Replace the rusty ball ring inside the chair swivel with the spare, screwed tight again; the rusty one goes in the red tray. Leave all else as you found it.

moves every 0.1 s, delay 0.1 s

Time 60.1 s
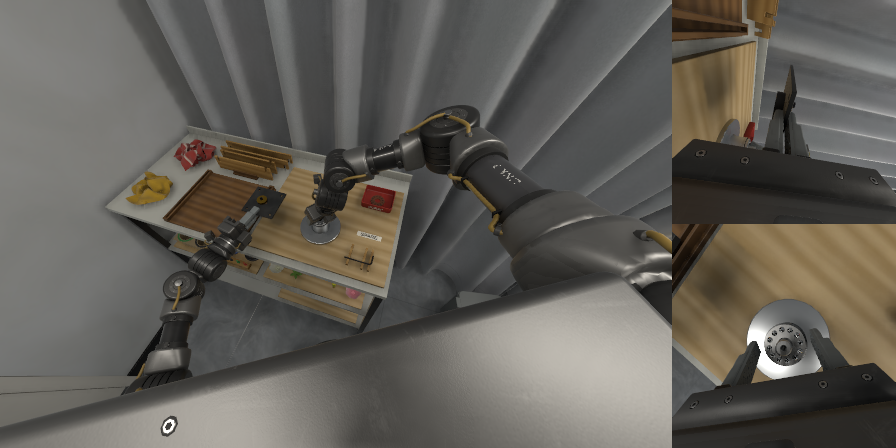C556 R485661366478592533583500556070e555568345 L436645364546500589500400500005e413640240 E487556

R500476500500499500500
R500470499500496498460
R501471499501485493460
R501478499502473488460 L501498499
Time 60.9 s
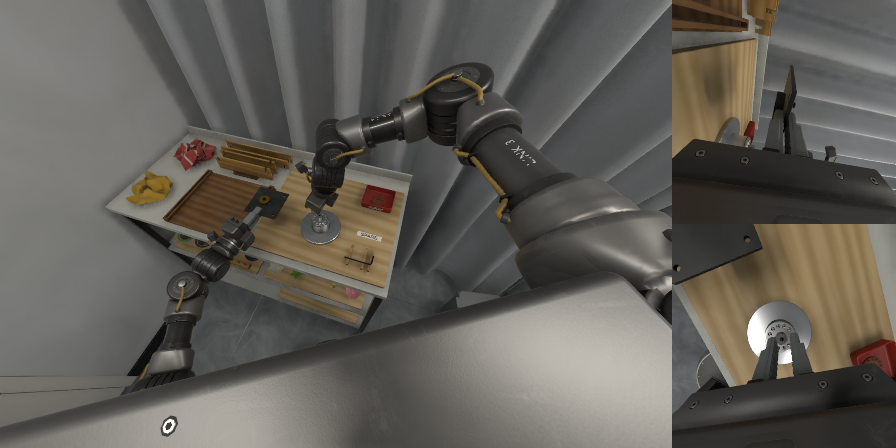C556 R485646366483595525541484590018e552552346 L439645363546500589500400500005e414640239 E487556

R501492498499460487500 L542498493
R502492498499460488500 L544497494
R501492499498460489500 L545499494
R500492498498460490500 L545498494
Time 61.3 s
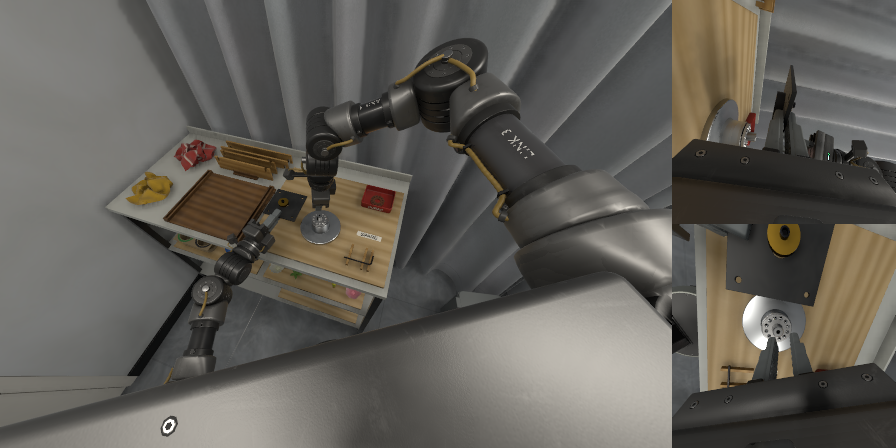C556 R485643366490598514476484596018e543542345 L458646361546500589500400500005e427643236 E487556

R500492499497459491500 L545499493
R501492498496459492500 L544499493e533501494
R501492499496460493500 L540499493e531500495
R501492499495462494500 L533500495
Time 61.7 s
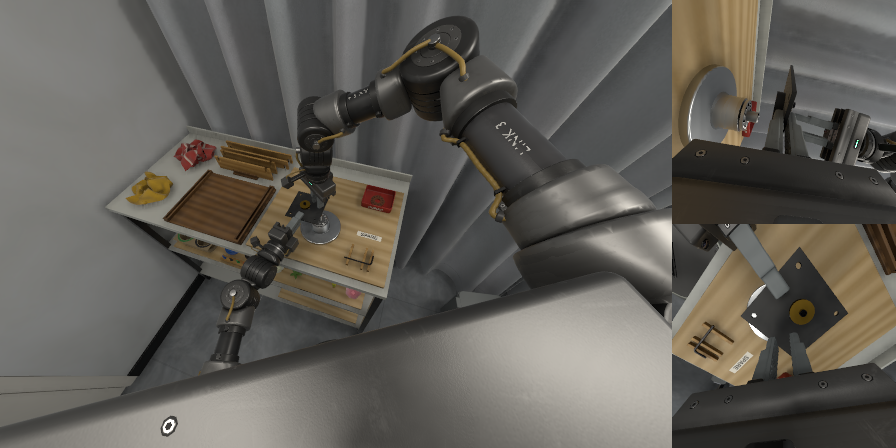C556 R485640365496600505426494567018e537536343 L476646358546500589500400500005e440643234 E487556

R500493499496469495500 L520504497
R500496499497478497500 L508507498
R499501499499489499500 L501505499
R500506499
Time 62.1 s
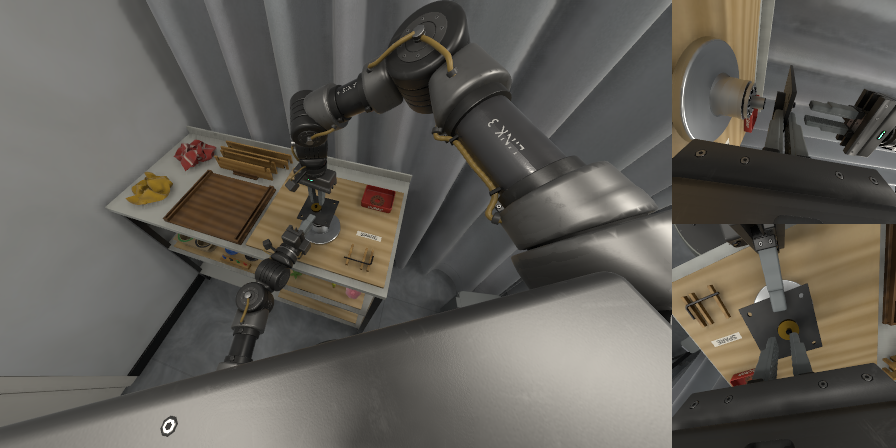C556 R485638365500600500408500540018e533534341 L482649358546500589500400500005e444643233 E487556

R501508499500500500500
R501508500
hold
hold
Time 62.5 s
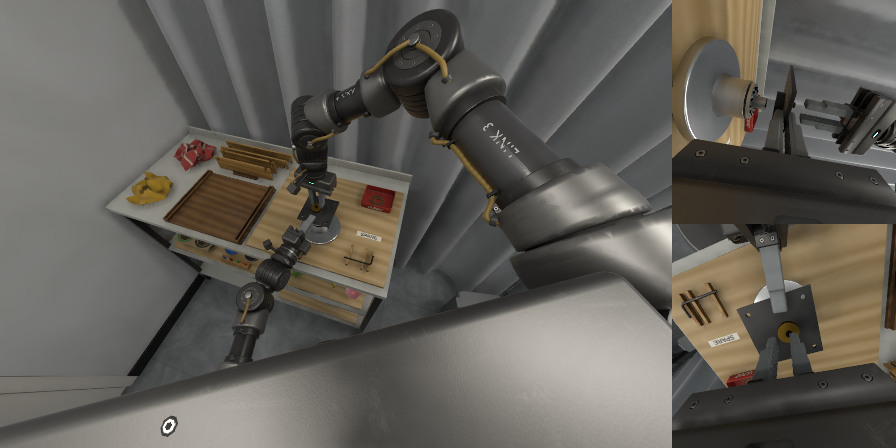C556 R485641365500600500408500540018e532536342 L481649358546500589500400500005e443643233 E487556

hold
hold
hold
R500500499 L501499499
R500502499 L500500499
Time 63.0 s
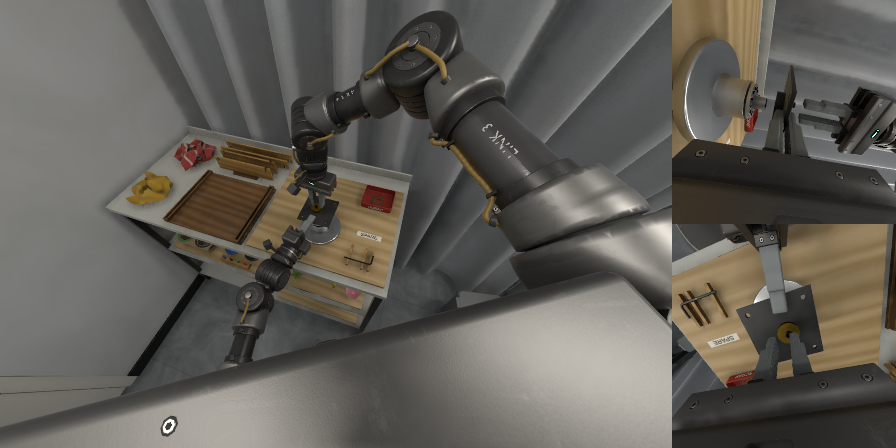C556 R485641365500600500408500540018e532536342 L481649358546500589500400500005e443643233 E487556

R499503499 L500502499
R499504500 L500503499
R498504500 L500503500
R499505500 L500503500
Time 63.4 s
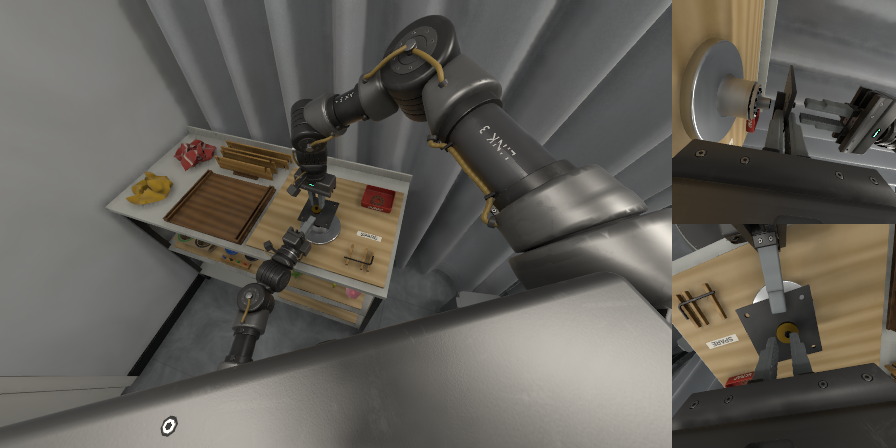C556 R485643365500600500408500540018e531538342 L481651358546500589500400500005e443643234 E487556

R499505500 L500503499
R499505500 L501503499
R498505500 L501503499
R498505500 L500503499
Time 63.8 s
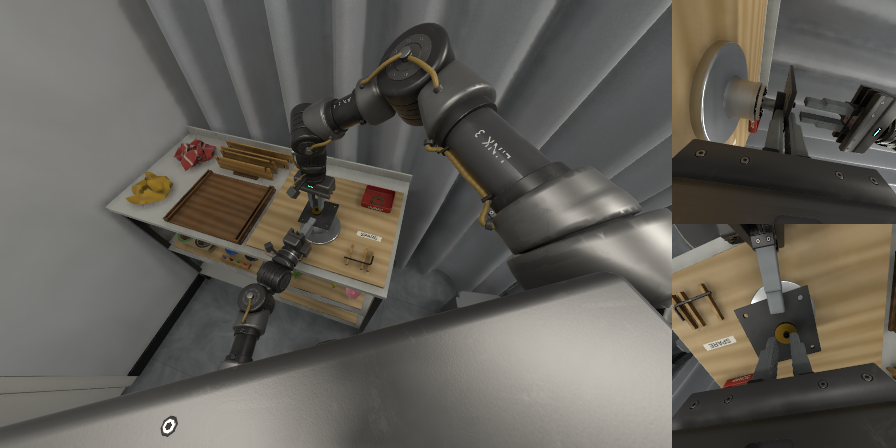C556 R484645366500600500408500540018e530540341 L482653358546500589500400500005e443643234 E487556

R498505500 L500503499
R498504500 L500502500
R499504499 L500500500
R499505499
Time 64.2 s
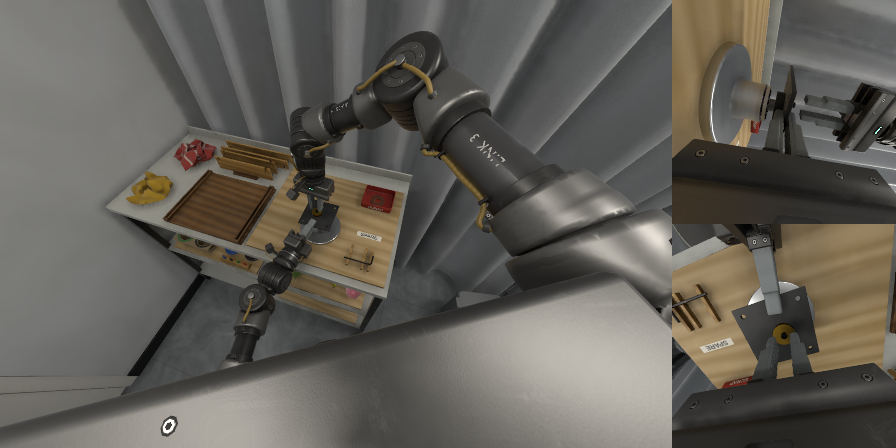C556 R484647366500600500408500540018e529541341 L481655358546500589500400500005e443643234 E487556

R500505499
R500505499
R500505500
R500505500
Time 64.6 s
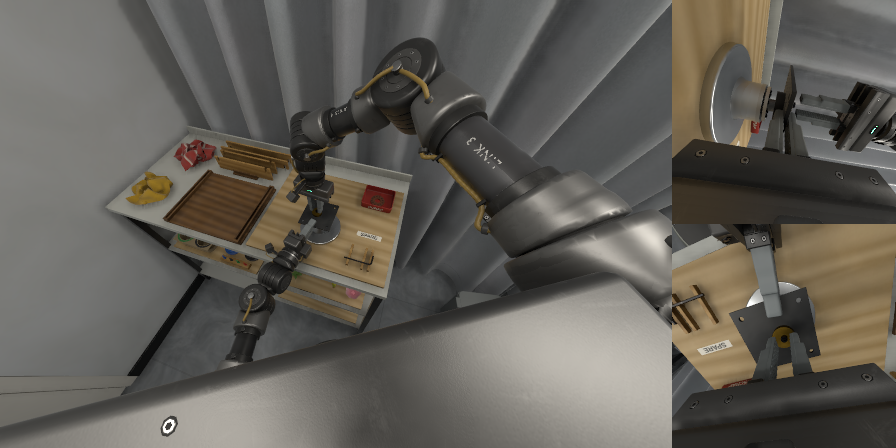C556 R483650366500600500408500540018e529543341 L481655358546500589500400500005e443643234 E487556

R500504500
R500504499
hold
hold
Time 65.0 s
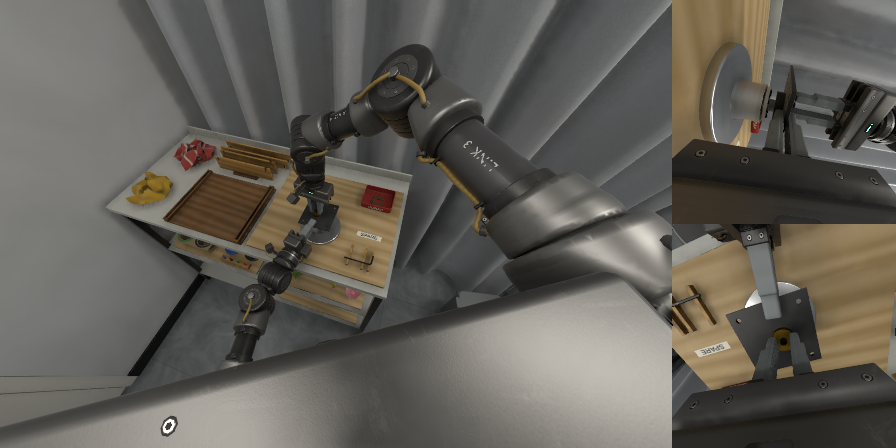C556 R483651366500600500408500540018e528545341 L481655358546500589500400500005e443643234 E487556

hold
R501500499500500500482
hold
hold
hold
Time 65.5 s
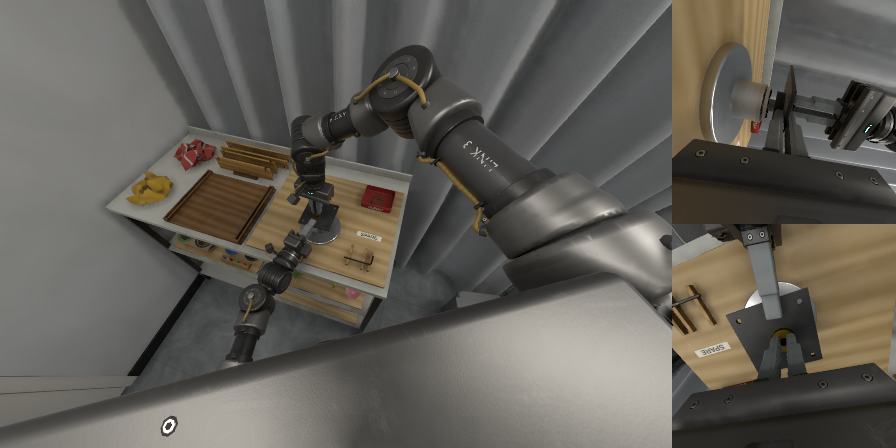C556 R483652366500600500408500540009e528545341 L481655358546500589500400500005e443643234 E487556

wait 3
R501499499
R502499499
R504500498
R504500498 L501499499
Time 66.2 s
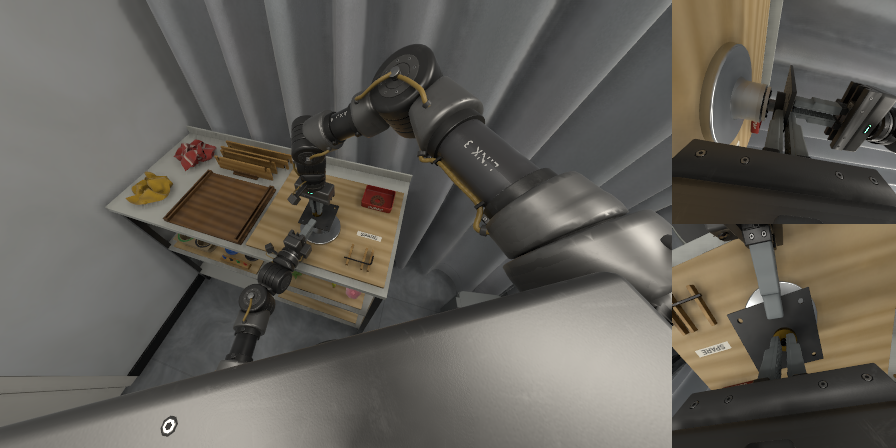C556 R484652365500600500408500540009e529544341 L481655358546500589500400500005e443643234 E487556

R504500498 L500500499
R502501498 L500501499
R501502499 L500502499
L500502500
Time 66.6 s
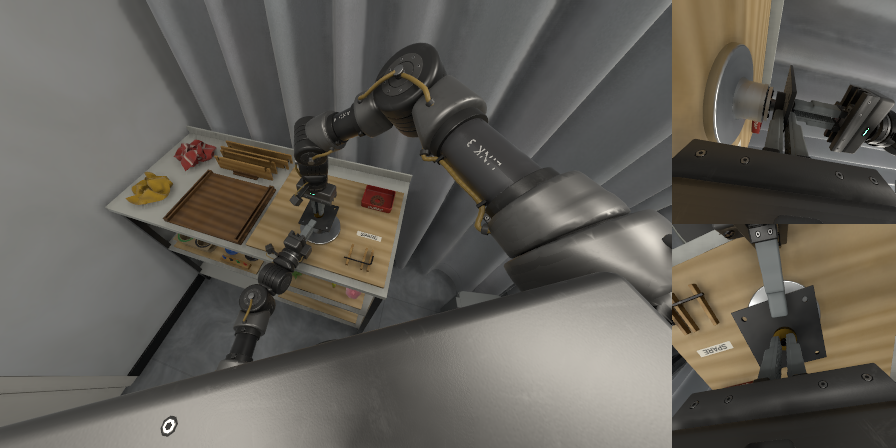C556 R485652365500600500408500540009e530544342 L481656358546500589500400500005e443643234 E487556

R500501499 L500502500
R500500499500509500500 L500501500500500500517
R500500499500525500500 L500500499
R500500499500541500500 L499500497
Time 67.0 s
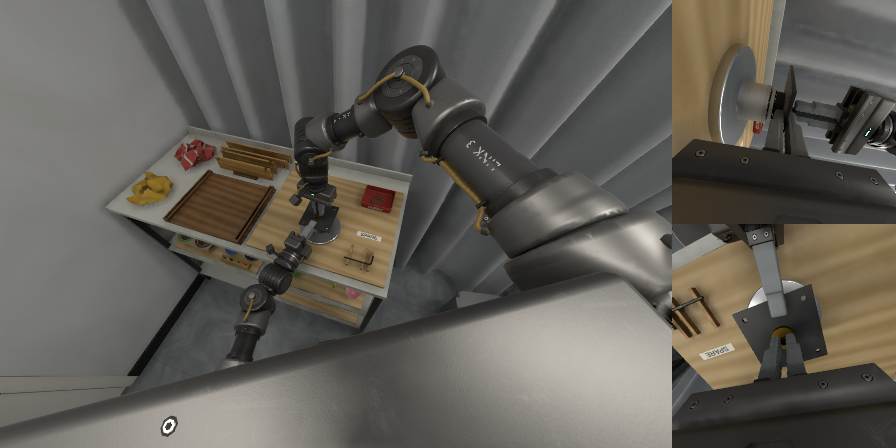C556 R485653365500600500415500553008e531546342 L481656358546500589500400500013e443643235 E487556

R500500499500551500500 L497501493
R500500499500556500500 L493501485
R500500499500557500500 L488500475
R500500499500557500500 L483498467500500500528
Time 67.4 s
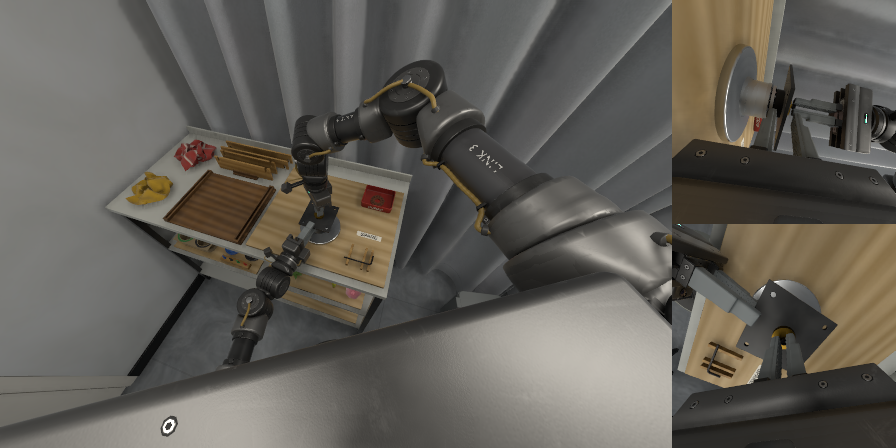C556 R485653365500600500475500597008e534551343 L479657352546500589500400500022e441644229 E487556

R500500499500557500500 L480494461
R500500499500558501500 L479485461e490499459
R500500499500557501500 L482473465
R500500500500557500500 L486467471
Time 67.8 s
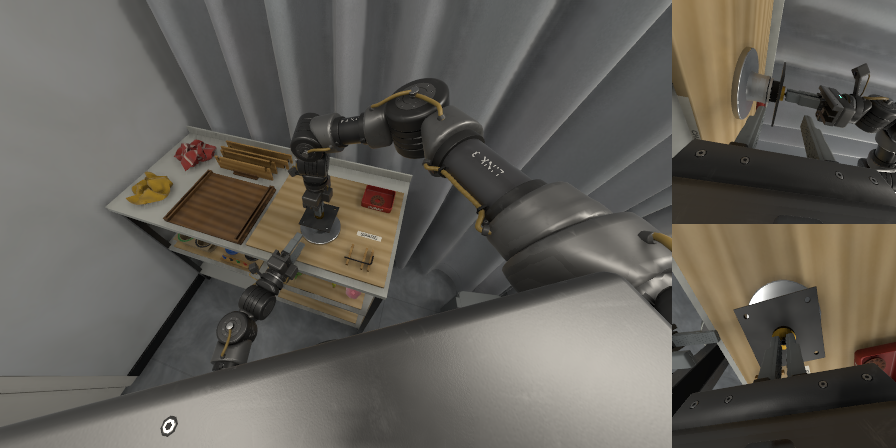C556 R486653365500600500544500590008e536556344 L472652339546500589500400500050e437644217 E487556

R500500500500558500500e500507500 L488468476
R500500500500557500500e500500500 L491475483
R500500500500557500500e500498500 L494483489
R500501500500557500500e499499500 L497490494
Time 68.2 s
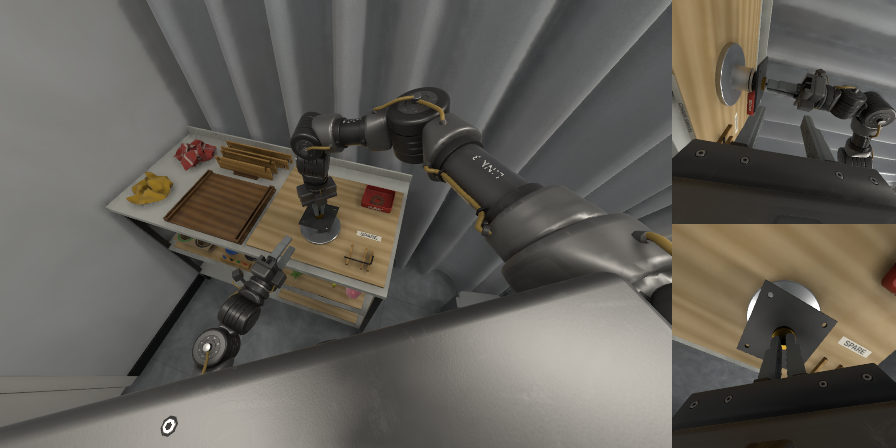C556 R486653365500600500598500520008e537559344 L467640330546500589500400500050e433642205 E487556

R500501500500558500500
R500500500500558500500e499501500
R500500500500558500500e499497500
R500499500500558500500
